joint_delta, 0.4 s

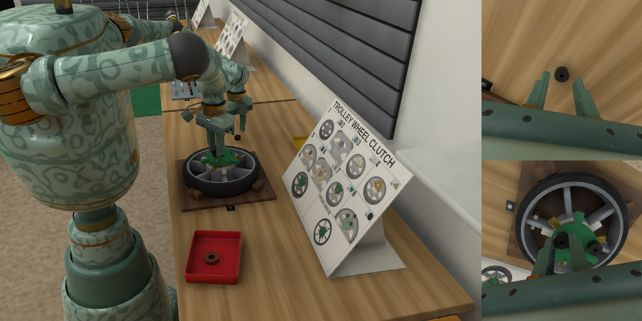R joints 107 -9 -119 90 -95 70 -157, 366 88 117, 0 1 -100, -77 64 1, 22. L joints 66 70 -87 101 98 -80 6, 407 398 31, 1 -1 -100, 78 62 0, 36. Torso joints 388. Base. Camera 504 -908 679, -6 86 -51, 100 6 -1

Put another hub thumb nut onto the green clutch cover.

R486497490493492490505478 B500500500
